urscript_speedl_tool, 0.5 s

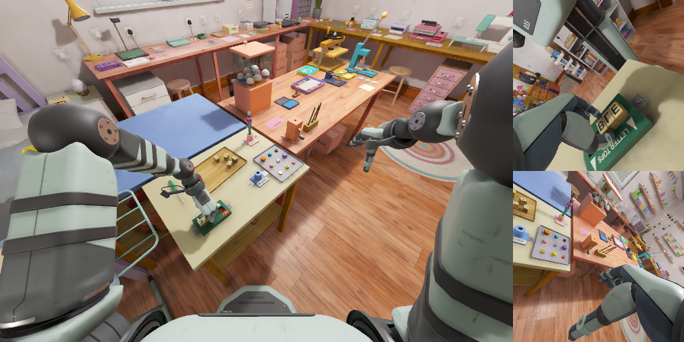R 294 347 347, 0 100 0, 0 0 100, 81, tips 13 -10 103, 18 89 104, 3 90 105, -11 90 102. L -171 583 271, 1 100 2, -69 0 72, 15, tips 12 -20 104, 14 -58 105, 5 -37 53, -9 -36 47. Camera 617, 0 77 64, 100 0 0

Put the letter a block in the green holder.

speedl(in_tool([0.000, 0.000, 0.000, 0.00, 0.00, 0.00]), a=5) # right
rq_move(0) # right
set_thumb([0.000, 0.000, 0.000]) # right
set_index([0.000, 0.000, 0.000]) # right
set_middle([0.000, 0.000, 0.000]) # right
set_ring([0.000, 0.000, 0.000]) # right
speedl(in_tool([-0.004, 0.003, -0.049, 0.00, 0.00, -0.03]), a=5) # left
rq_move(190) # left
set_thumb([0.002, 0.004, 0.000]) # left
set_index([-0.001, -0.007, 0.000]) # left
set_middle([0.000, -0.001, 0.014]) # left
set_ring([0.000, 0.003, 0.013]) # left
